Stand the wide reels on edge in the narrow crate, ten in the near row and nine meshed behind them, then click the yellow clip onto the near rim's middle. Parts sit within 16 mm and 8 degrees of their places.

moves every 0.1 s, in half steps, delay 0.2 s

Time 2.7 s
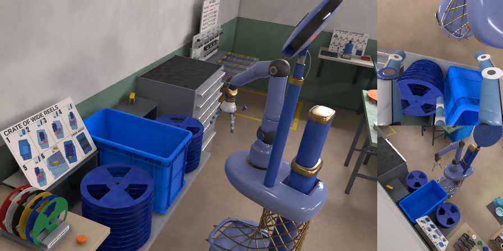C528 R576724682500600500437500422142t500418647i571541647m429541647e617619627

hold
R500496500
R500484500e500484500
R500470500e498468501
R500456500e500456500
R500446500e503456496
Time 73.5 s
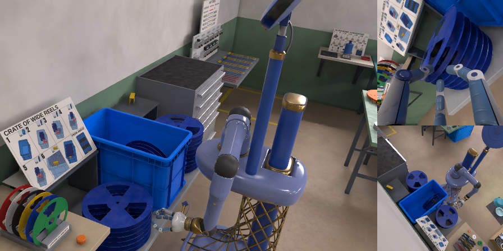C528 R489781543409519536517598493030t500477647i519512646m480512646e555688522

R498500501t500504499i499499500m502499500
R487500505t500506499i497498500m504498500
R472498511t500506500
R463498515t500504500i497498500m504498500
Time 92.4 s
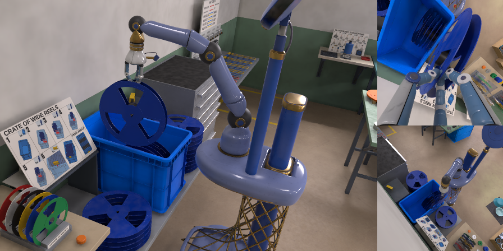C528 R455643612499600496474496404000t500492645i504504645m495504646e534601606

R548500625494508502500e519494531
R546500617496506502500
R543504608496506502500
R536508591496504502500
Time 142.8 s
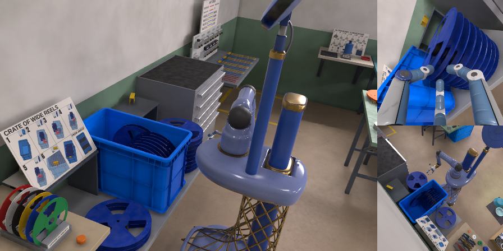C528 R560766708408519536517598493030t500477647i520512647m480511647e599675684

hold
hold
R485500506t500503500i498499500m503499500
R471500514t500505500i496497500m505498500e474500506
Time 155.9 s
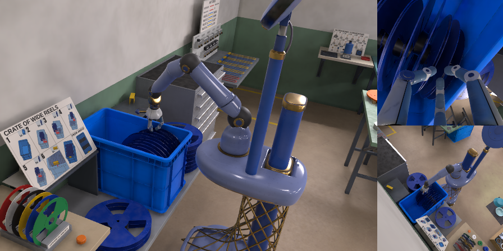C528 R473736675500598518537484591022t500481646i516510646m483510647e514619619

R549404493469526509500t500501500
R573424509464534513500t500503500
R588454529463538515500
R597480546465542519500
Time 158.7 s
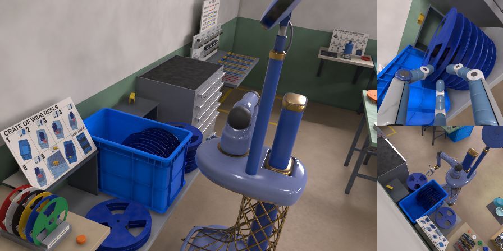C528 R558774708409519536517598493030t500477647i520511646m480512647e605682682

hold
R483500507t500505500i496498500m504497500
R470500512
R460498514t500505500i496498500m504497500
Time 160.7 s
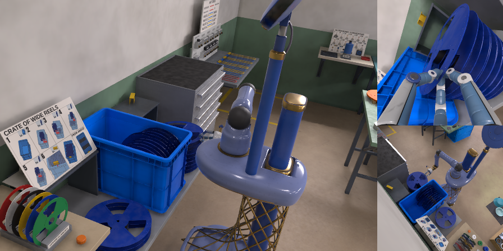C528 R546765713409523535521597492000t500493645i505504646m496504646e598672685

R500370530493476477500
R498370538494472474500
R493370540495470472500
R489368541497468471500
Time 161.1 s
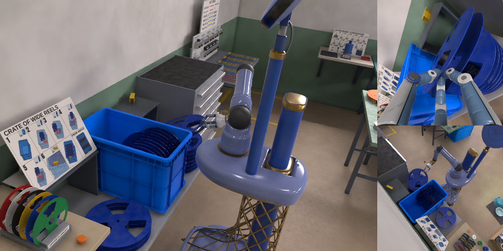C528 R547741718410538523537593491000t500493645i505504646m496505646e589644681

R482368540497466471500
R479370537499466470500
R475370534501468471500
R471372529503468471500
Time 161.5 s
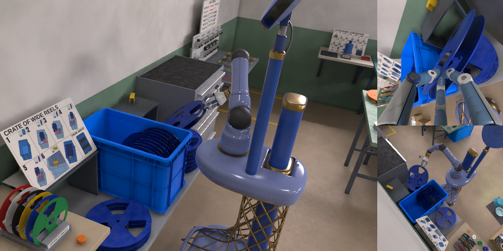C528 R545718724417555504555583498000t500493645i505505646m496505646e578623670

R462378524506466472500
R456386518507466471500
R447396509509466475500
R439402499512466476500
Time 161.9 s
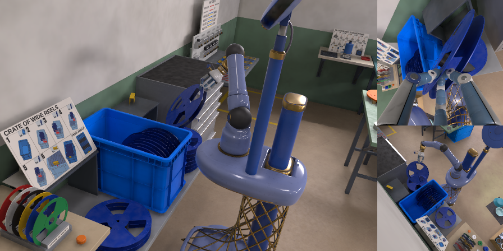C528 R539689730435575486573566517000t500493645i505505646m496505646e569615663

R435410490514466477500
R433414484519466477500
R432420476519468479500
R431422468522468480500
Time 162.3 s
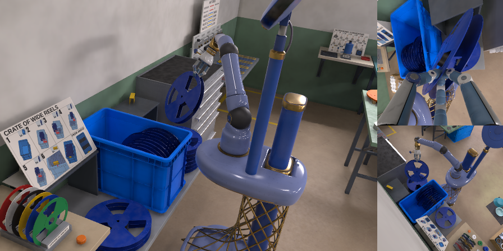C528 R527670730455587481577549541000t500493645i505504646m496504646e561614661

R421430457524468484500
R412438443524468486500
R403450434526470489500
R400458427525472492500i462477455
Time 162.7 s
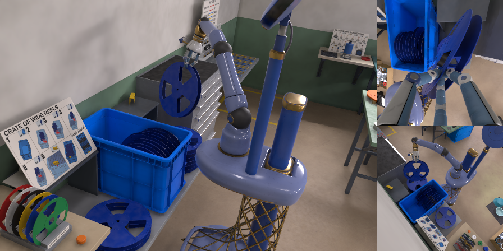C528 R512655722472595488570529565000t500493645i505504646m496504646e552612655

R401466422524474495500
R399470418524476496500
R400476416525478498500
R402482415524480501500
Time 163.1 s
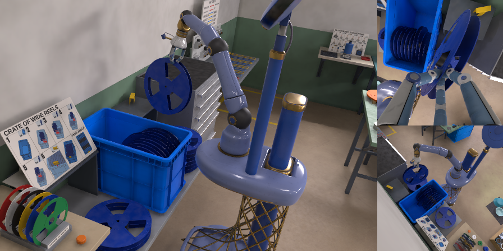C528 R491647707480598501557511581000t500493645i505504646m496504646e544605641

R411490420520484502500
R418498428518488501500
R431506438514492503500
R439512447512494504500
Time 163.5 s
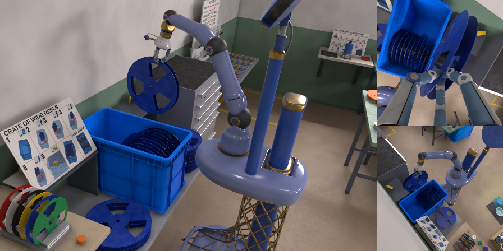C528 R471644691479597514546497589000t500493645i505504646m496504646e541601627

R452514457510494502500
R461514464508494503500
R471514473505496502500
R481510480505498502500
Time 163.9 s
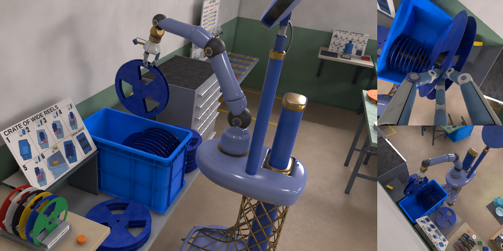C528 R459647681477595521541490591000t500493645i505504646m496504646e538600621

R490504491
hold
hold
hold
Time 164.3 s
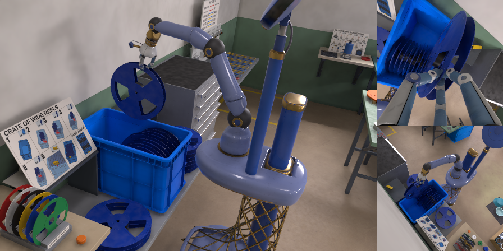C528 R455649677476594523540488591000t500493645i505504646m496504646e538600618

R502498499
R499504503
R493514509
R485530517
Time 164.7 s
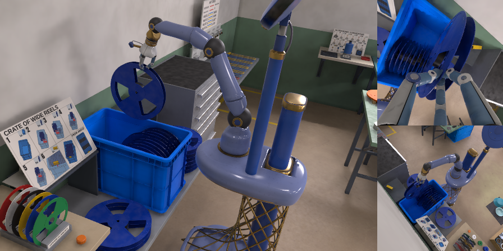C528 R455649677476594523540488591000t500493645i505504646m496504646e538600618

R479544524498498501500
R473560529
R468574533499498503500
R465584530
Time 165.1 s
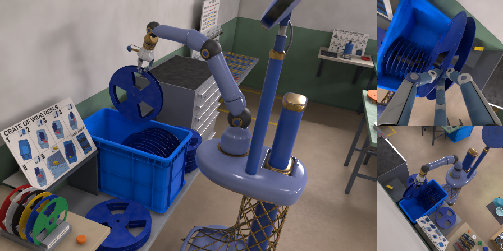C528 R452657681476595522540489591000t500493645i505504646m496504646e534603620

R466590523
R469594515
R478596509
R485600506
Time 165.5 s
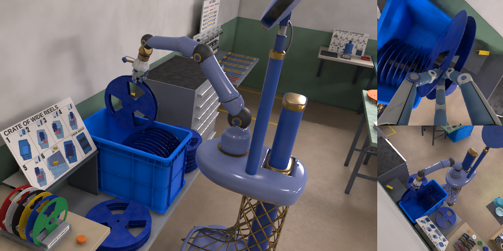C528 R445675687476595521539490592000t500493645i505504646m496504646e527609625

R489600505
R490600502
R492600501
R494598502
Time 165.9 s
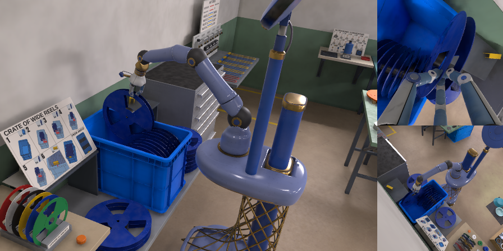C528 R441696688476595521539490592000t500493645i505504646m496504646e521615628

R496600502
R496600502
R497602499
R500588500
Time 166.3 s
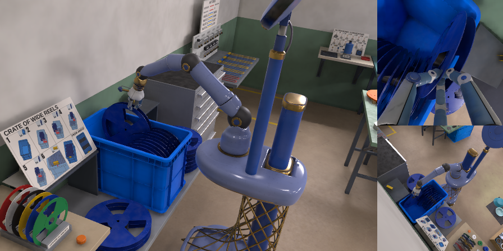C528 R440718689476595521539490592000t500493645i505504646m496504646e515623631

R502568504503500501500
R503550507
R503538507504500500500
R503530503
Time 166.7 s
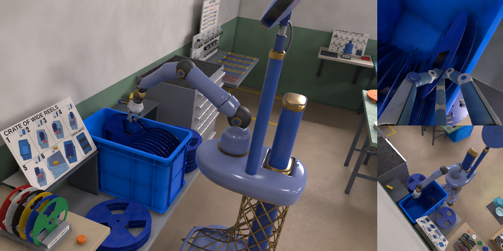C528 R439734689476595521539489592000t500493645i505504646m496504646e510632634

R503522501504500500500
R503518501
R501516502
R500510500
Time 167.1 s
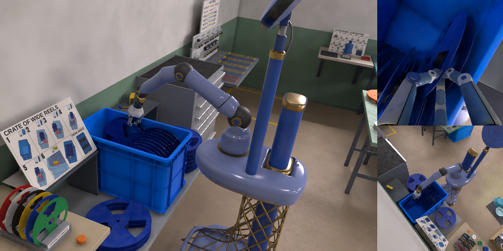C528 R440742690476594524539487591000t500493645i505504646m496504646e508636634

hold
hold
R500502500
R500504500
hold
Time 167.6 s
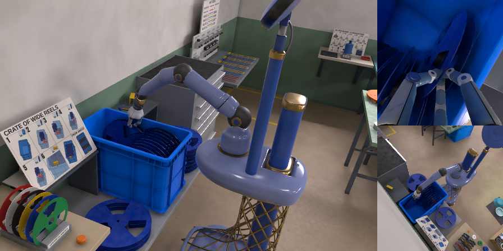C528 R440744690476594524539487591000t500493645i505504646m496504646e507637634

hold
R500506500499500498500t500519488i477486481m524485480
Rt500499500i499500500m501500500
R500506500500500500500i501500500m499500500
R500504500t500498500i501500500m499500500
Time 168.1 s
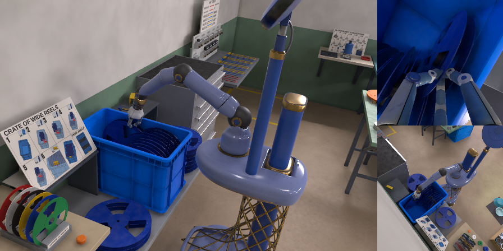C528 R440744690476594524539487591000t500493645i505505646m496505646e507638634

R500492500t500499500i501500499m499500499
R502476499t500498500i501500499m499500499
R502452499t500492500i507503499m492503499
R501436491t500490500i507503500m492503500
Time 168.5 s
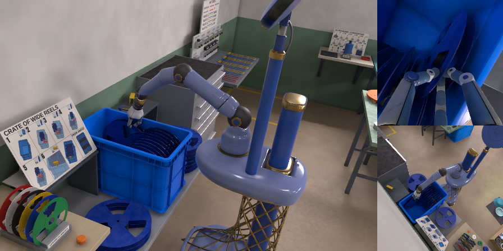C528 R440744690476594524539487591003t500490646i508506647m493506647e507637634

R485446465500502496500t500493501i507502501
R469468435501502491500t500499501
R457496418501502491500
R459520417501504491500t500501500m499500500
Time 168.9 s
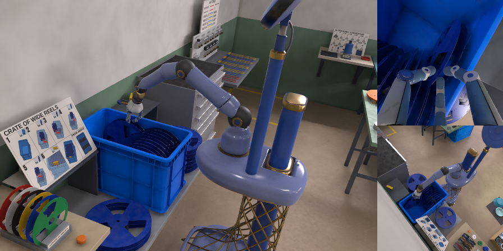C528 R438732686478594524539486591019t500481646i514509646m486509646e509631630

R471550434500504494500
R481570458500502496500
R492566482
R501546491499500498500
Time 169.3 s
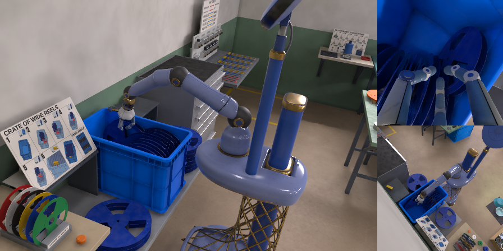C528 R431739671483595525540484590019t500482647i515509647m485509646e502636619

R521516489499500498500
R543494482498500496500
R560478477498500494500
R564476476497500493500
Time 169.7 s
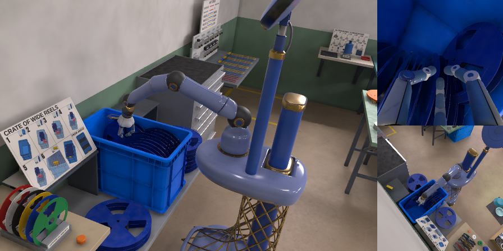C528 R433746668485596525540483590019t500482647i515509647m485509646e500641618

R562480477497500493500
R558484478497500493500
R547486483497500493500
R531490487
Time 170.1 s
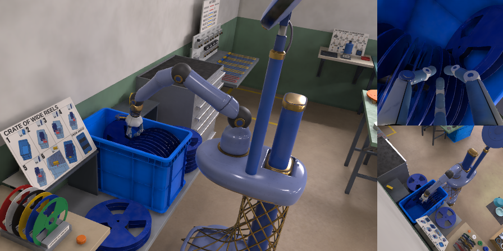C528 R446742663489597523539483590019t500482647i515509647m485509646e505630614

R515496494
hold
hold
hold
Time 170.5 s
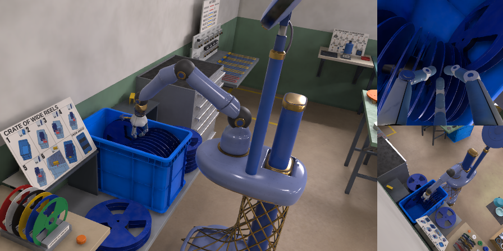C528 R452741661491597522539483591019t500482647i515509647m485509646e508625613

R503470501496500500500t500495500i504503500m495503500
R508440499490500502500
R528408499480506504500m496502500
R552396500473514503500i502501500
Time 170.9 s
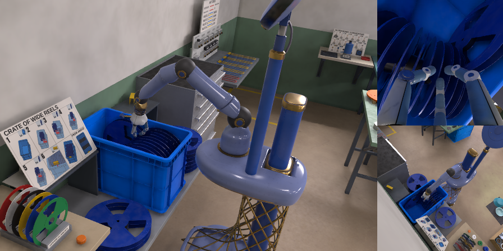C528 R452739661492597521539484591021t500481647i516509647m484509646e509624613

R585410512466524501500
R610438526462532503500
R622466549463534509500
R623484566465536515500
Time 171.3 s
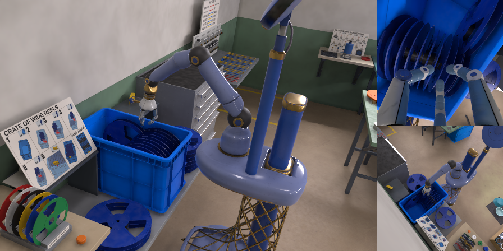C528 R466718661490599502550504586029t500477647i520511647m480511646e523610619

R623492577468536517500
R619496578472536520500
R621496578472536522500
R621496578475538523500
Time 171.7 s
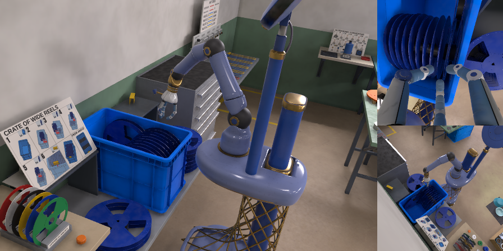C528 R490715674476596483568529568030t500477647i520511647m480511646e539604631

R620500576478538526500
R620508570481538527500
R614528557483538531500
R608550542486540534500
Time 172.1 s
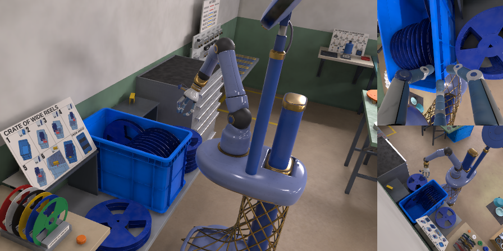C528 R515714690454586477575552541030t500477647i520511647m480511646e552604644

R604566531489540535500
R601574523491540536500
R597578520495540539500
R595578519498542538500
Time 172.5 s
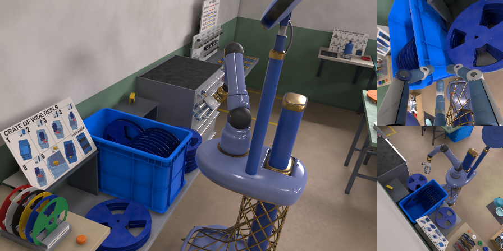C528 R534723698432571484569570517030t500477647i520511647m480511646e567613660

R596580519500542537500
R591584516505540537500
R574604511506536534500
R552622505506530530500
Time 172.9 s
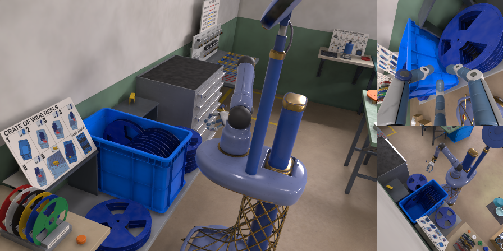C528 R556740704412546508546589495030t500477647i520511647m480511646e588632675

R528634499505526524500
R510634498506522519500
R486614502505516513500
R467586509504512509500
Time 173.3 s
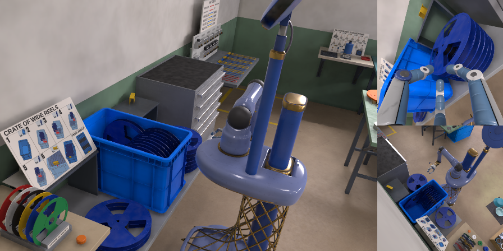C528 R565762705408528527527596492030t500477647i520511647m480511646e608665680

R457550516502508506500
R459524515
R473508509
R488502503
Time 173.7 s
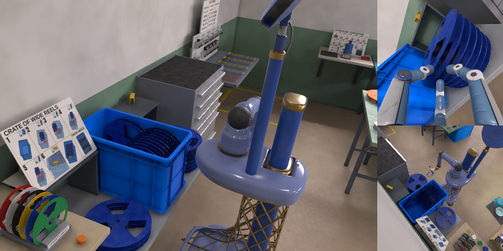C528 R561780707408518536517598493030t500477647i520511647m480511646e611688679

hold
hold
R487498501t500503500i497498500m502499500
R476498504t500505500i495497500m504498500
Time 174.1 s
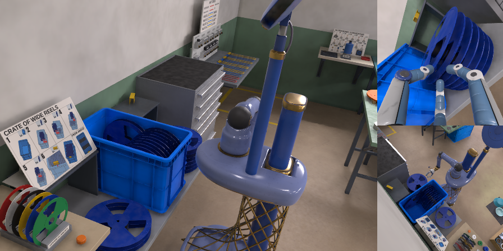C528 R557781708409519536518598493030t500477647i520511647m480511646e609689679

R464498508t500505500
R462500513t500505500i495497500m504498500e474500511
R467500514t500505500i495497500m504498500
R473500509t500505500i495497500m504498500
